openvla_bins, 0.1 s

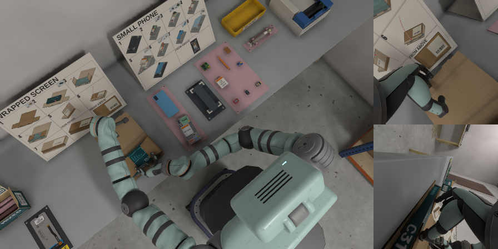R -180 158 1171, -60 -45 66, -73 65 -21, 52, tips 10 -7 103, 13 80 106, 5 37 62. L -311 25 1177, 21 47 86, 64 60 -48, 32, tips 13 -10 91, 12 -74 92, 5 -37 62. Base. Camera 1984, 0 -26 -97

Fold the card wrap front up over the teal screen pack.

128 128 128 128 128 128 158 128 128 128 128 128 128 128 128 128 131 129 121 127 130 128 54 128 128 128 128 129 128 128 128 128 128 128 128
